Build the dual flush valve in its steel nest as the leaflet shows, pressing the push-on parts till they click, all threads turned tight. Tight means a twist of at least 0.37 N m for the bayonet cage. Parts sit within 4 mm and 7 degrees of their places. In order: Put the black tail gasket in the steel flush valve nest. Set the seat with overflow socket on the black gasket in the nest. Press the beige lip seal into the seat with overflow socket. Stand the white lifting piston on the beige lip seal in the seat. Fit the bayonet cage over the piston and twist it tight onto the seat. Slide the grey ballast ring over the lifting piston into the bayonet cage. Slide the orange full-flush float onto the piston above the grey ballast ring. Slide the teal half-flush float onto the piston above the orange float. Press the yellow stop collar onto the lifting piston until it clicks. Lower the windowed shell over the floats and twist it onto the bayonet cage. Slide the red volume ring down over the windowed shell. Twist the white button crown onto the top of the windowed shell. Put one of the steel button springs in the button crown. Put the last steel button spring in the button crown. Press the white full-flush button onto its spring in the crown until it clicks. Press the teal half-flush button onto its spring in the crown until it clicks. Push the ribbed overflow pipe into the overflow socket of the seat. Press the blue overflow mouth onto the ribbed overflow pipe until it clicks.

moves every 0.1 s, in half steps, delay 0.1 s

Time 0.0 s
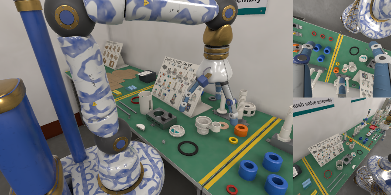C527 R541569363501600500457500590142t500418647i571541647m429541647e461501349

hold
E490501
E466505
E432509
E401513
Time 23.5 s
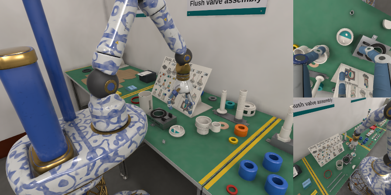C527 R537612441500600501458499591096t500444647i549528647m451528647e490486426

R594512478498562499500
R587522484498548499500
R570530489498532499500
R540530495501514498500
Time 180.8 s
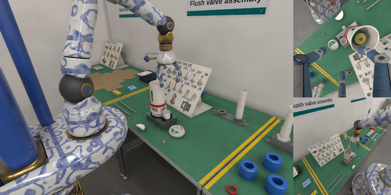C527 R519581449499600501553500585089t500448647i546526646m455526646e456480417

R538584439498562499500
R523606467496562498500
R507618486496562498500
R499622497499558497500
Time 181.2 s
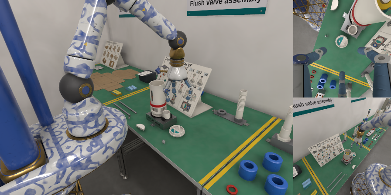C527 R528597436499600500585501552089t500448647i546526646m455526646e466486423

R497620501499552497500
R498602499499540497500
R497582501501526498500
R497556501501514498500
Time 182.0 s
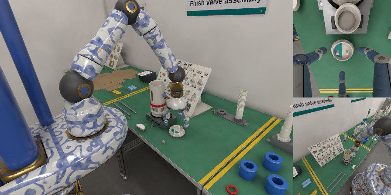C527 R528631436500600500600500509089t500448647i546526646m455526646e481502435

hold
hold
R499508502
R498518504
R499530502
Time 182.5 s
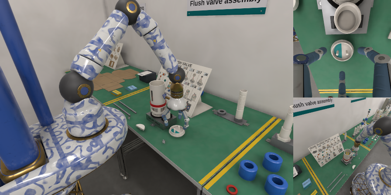C527 R528632436500600500600500509089t500448647i546526646m455526646e482503435

R500538500e520526510
R500534500e518526509
R500526500e514518502
R500516500e511512501
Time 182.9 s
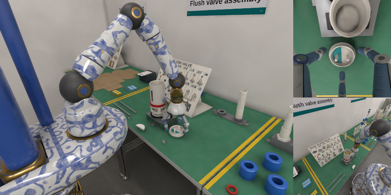C527 R528639436500600500600500509089t500448647i546526646m455526646e485508437

R500510500e506506501
Re503504499
hold
hold
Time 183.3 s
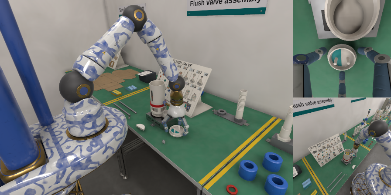C527 R528642436500600500600500509089t500448647i546526646m455526646e487509437

hold
Rt500503500i497499500m503498500
Rt500505500i495497500m505497500
Rt500505500
Rt500505500i496497500m504497500
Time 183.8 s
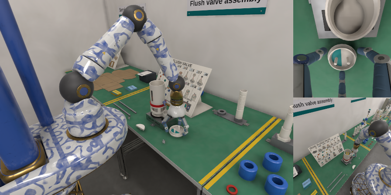C527 R528642436500600500600500509084t500450647i544525646m457525646e487509437

Rt500505500i496497500m504497500
Rt500505500i496498500m504497500
Rt500505500i496498500m504498500
Rt500505500i496498500m504498500
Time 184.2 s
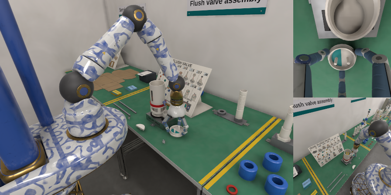C527 R528642436500600500600500509073t500456647i539522647m461522646e487509437

Rt500501500i496498500m504498500
Rt500501500i499500500m501500500
Rt500509498i489494498m511493498
Rt500518495i479488493m522487493
Rt500524493i471483489m529483489
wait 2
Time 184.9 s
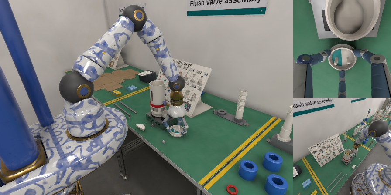C527 R528642436500600500600500509065t500461646i536520646m464520646e487509437

R500492500
R500482500
R500468500
R502454501500496500500
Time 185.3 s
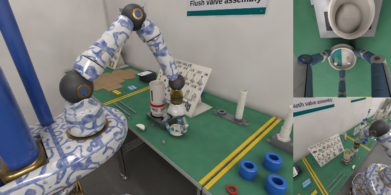C527 R528639436500600500600500509065t500461646i535520646m464521646e486508437

R502434501500486500500
R502416501500472500500
R498400504499458502500
R497390505499446502500
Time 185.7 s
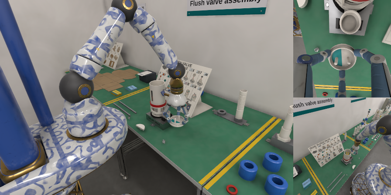C527 R528624436500600500597499524065t500461646i535521646m464521646e479500433

R496390509499440502500
R492396512499438502500
R489402519499438502500
R485408526500436500500
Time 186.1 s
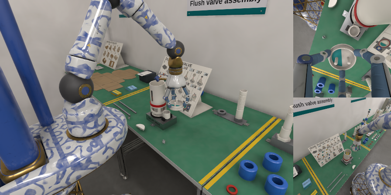C527 R526601438500600500578500562065t500461646i535521646m464521646e468488424

R482412533500436500500
R476418540499438502500
R469426551499440502500
R458436564501440503500
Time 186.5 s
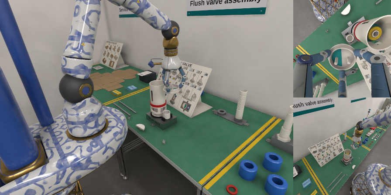C527 R522583445501600500542500591065t500461646i535521646m464521646e459481416

R447452579499440502500
R442472588500444500500
R448498581500456500500e486504524
R461518559501470503500
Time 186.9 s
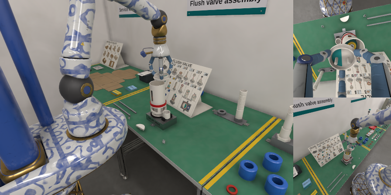C527 R510574462501600499501500600065t500461646i535521646m464521646e453479415

R477526533501484503500
R491524514
R496518503
hold
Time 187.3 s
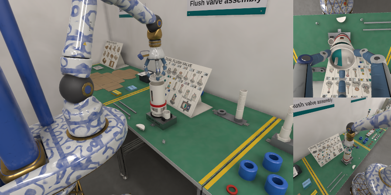C527 R506579469500600499491501600065t500461646i535521646m464521646e453480420

R501502498
hold
hold
hold
R501502498503500499500
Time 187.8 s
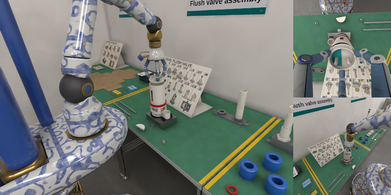C527 R506580468500600500491500600065t500461646i535521646m464521646e453481420

R502504496504500500500
R502508496
R501512498502500501500
R500514500
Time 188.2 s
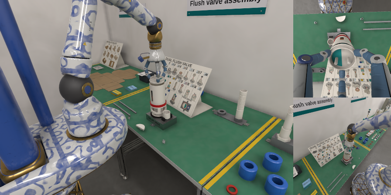C527 R506581468500600502491498600065t500461646i535521646m464521646e454480420

R501510498
R501506498
R500504500
hold
